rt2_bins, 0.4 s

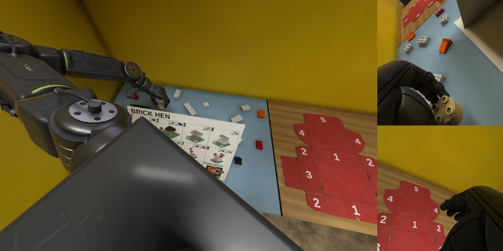R 461 -331 1263, 0 0 -100, 100 0 0, 81, tips 13 -10 103, 18 89 104, 3 90 105, -11 90 102, -24 88 86. L 323 411 959, 0 0 -100, -57 82 -1, 26, tips 13 -19 104, 20 -58 105, 5 -57 105, -9 -36 47, -18 -35 43. Base. Head 40 61. Camera 101 43 1487, 36 31 -88, 65 -76 0

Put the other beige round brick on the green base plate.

0 128 128 128 128 128 128 0 128 128 128 128 128 128 128 128 128 128 128 128 128 128 128 71 168 96 129 129 119 219 128 128 128 128 128 128 128 128 128 128 128 128 128 128 128 128 128 128 128 128
